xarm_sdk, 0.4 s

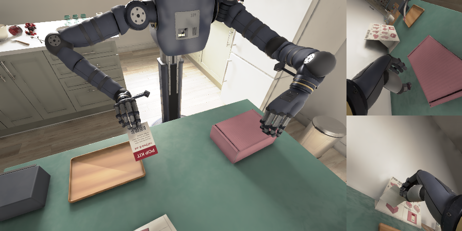R 485 -348 1012, 94 2 -34, 34 1 94, 0, tips 15 43 124, 20 54 125, 4 53 125, -12 50 121, -27 50 109. L 656 75 1003, 21 -1 -98, -8 100 -3, 40, tips 15 -19 124, 21 -74 125, 4 -74 125, -13 -75 122, -28 -77 109. Base. Camera 877 -373 1419, -67 26 -70, 37 93 0
right.set_servo_cartesian([485.1, -348.3, 1012.1, 110.1, 0.2, 91.4])
right.set_gripper_position(0)
right.move_thumb(15.1, 42.5, 124.2)
right.move_index(20.5, 54.1, 125.5)
right.move_middle(3.8, 52.9, 125.3)
right.move_ring(-12.1, 49.9, 121.0)
right.move_little(-27.2, 50.3, 109.2)
left.set_servo_cartesian([656.2, 74.6, 1003.3, -178.5, 11.9, -175.0])
left.set_gripper_position(354)
left.move_thumb(15.0, -19.3, 124.0)
left.move_index(21.1, -74.0, 125.3)
left.move_middle(4.1, -74.5, 125.2)
left.move_ring(-12.7, -74.9, 121.8)
left.move_little(-27.5, -77.1, 109.2)
base.move(0.0, 0.0, 0.0)

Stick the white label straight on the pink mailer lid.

right.set_servo_cartesian([499.4, -253.8, 1012.8, 110.2, 0.1, 92.4])
right.move_thumb(16.2, 53.2, 120.2)
right.move_index(20.2, 47.8, 123.3)
right.move_middle(4.2, 49.3, 123.4)
right.move_ring(-12.1, 50.0, 120.9)
right.move_little(-27.2, 50.2, 109.3)
left.set_servo_cartesian([656.3, 74.6, 1003.1, -178.5, 11.9, -175.0])
left.set_gripper_position(353)
left.move_thumb(15.2, -19.2, 124.0)
left.move_index(21.1, -74.2, 125.3)
left.move_middle(4.1, -74.8, 125.4)
left.move_ring(-12.7, -74.7, 121.8)
left.move_little(-27.5, -76.9, 109.2)
